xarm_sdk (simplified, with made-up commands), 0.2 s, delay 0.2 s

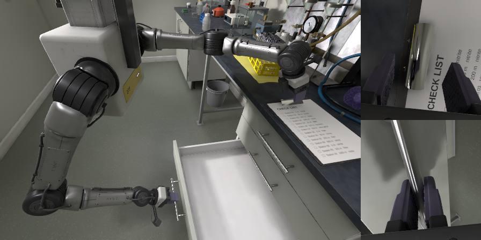R 283 -247 508, 83 24 -50, -48 -14 -87, 12. L 733 34 956, 44 13 -89, 27 -96 0, 60. Base. Camera 331 -576 1320, -6 74 -67, 100 10 1
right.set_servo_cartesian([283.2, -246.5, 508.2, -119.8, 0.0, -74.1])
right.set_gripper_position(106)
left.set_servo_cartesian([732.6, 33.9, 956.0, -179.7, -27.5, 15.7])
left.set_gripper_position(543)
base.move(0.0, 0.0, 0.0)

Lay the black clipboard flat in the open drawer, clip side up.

right.set_servo_cartesian([283.9, -249.8, 507.3, -119.8, -0.1, -73.6])
right.set_gripper_position(10)
left.set_servo_cartesian([746.5, 36.4, 931.8, -179.8, -27.7, 15.7])
base.move(0.0, -0.1, 0.0)
